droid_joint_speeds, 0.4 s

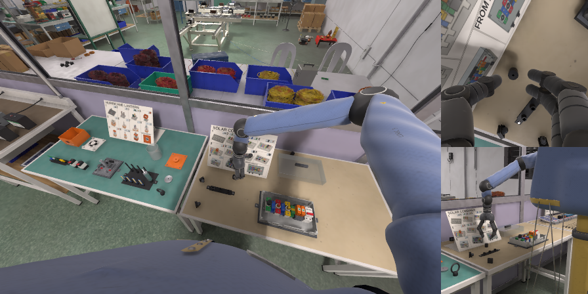R joints 85 15 -116 104 -65 -11 -29, 623 36 87, 0 0 -100, -89 -45 0, 45, tips 0 -34 176, 15 33 178, -15 33 178. Torso joints 845. Base. Camera 133 16 906, 62 16 -77, 24 -97 0

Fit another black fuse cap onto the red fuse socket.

[0.00, -0.05, 0.00, -0.06, -0.01, 0.03, -0.15, 0.71, 0.000, 0.000, 0.000, 0.000, 0.000, 0.000, 0.000, 0.000, 0.000, 0.001, 0.000, 0.000, 0.000]
